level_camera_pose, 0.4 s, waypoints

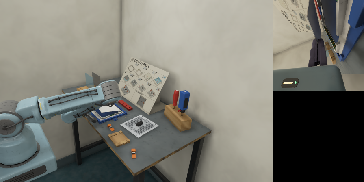R -222 625 1057, 65 19 74, -21 98 -6, 0. Base. Camera 1481, 2 43 90, 100 -4 0
R444656514565519574479598494000 B500500500

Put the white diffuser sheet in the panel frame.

R445660514565518574479598494000
